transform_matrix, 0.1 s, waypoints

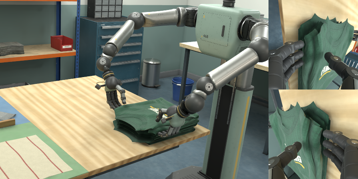R 659 -91 91, -4 69 -72, 4 -72 -69, 45, tips 0 -34 145, 23 29 147, 0 28 147, -23 28 147. L 649 219 94, 4 -70 -72, 4 -71 70, 44, tips 0 33 145, 23 -28 147, 0 -28 147, -23 -28 147. Base. Camera 1627 1265 733, -58 -75 -32, -80 59 8
right matrix: 0.998 0.037 -0.040 0.659 0.055 -0.721 0.691 -0.091 -0.003 -0.692 -0.722 0.091; gripper: 0.045; thumb: 0.000 -0.034 0.145; index: 0.023 0.029 0.147; middle: 0.000 0.028 0.147; ring: -0.023 0.028 0.147
left matrix: 0.998 0.043 0.038 0.649 0.057 -0.715 -0.697 0.219 -0.002 0.698 -0.716 0.094; gripper: 0.044; thumb: 0.000 0.033 0.145; index: 0.023 -0.028 0.147; middle: 0.000 -0.028 0.147; ring: -0.023 -0.028 0.147
base: 0.000 0.000 0.000

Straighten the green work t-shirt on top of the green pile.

right matrix: 0.998 0.038 -0.041 0.660 0.056 -0.706 0.706 -0.091 -0.002 -0.707 -0.707 0.092; gripper: 0.042; index: 0.023 0.027 0.146; middle: 0.000 0.027 0.146; ring: -0.023 0.027 0.146
left matrix: 0.998 0.043 0.039 0.649 0.057 -0.700 -0.712 0.219 -0.003 0.713 -0.701 0.094; gripper: 0.042; middle: 0.000 -0.027 0.147; ring: -0.023 -0.027 0.147
